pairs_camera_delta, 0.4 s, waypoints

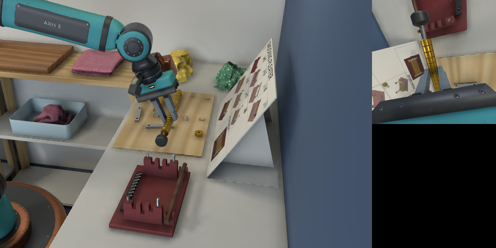R -46 -20 1093, 36 82 43, -92 23 33, 20. Camera 688, 2 -85 -52

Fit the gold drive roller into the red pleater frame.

position x=-34 y=+84 z=-146 rotation rx=-0.7 ry=+1.4 rz=-1.2 grip=-20
